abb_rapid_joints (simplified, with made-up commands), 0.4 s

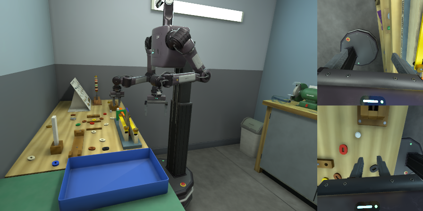R joints -9 16 -25 105 50 -94 63, 369 -227 863, 1 -13 -99, -100 -6 0, 33. L joints -47 -3 2 135 6 -88 59, 222 241 912, 0 0 -100, 93 -36 0, 110. Torso joints 870. Base. Camera 664 1216 1252, -41 -87 -26, -91 41 5
T_ROB_R: MoveAbsJ [-9.1,15.6,-24.5,104.8,50.4,-94.2,63.1], v10, fine, tool0;
T_ROB_R: g_MoveTo 32.6;
T_ROB_L: MoveAbsJ [-47.2,-2.9,2.2,135.4,6.3,-88.3,58.9], v10, fine, tool0;
T_ROB_L: g_MoveTo 110.0;
Set_torso [870.0];
Set_base [0.0,0.0,0.0];

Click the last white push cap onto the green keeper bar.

T_ROB_R: MoveAbsJ [-7.4,3.7,-5.4,99.3,47.5,-92.4,52.7], v200, fine, tool0;
